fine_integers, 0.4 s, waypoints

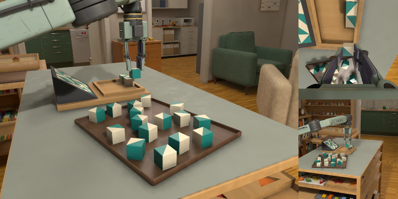R 763 236 116, -1 0 -100, 100 4 -1, 31. Base. Camera 472 -538 272, 38 86 -33, 91 -41 -2
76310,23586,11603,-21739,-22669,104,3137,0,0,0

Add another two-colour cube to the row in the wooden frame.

76451,27503,10872,-22263,-22187,-79,2815,-12,-9,0
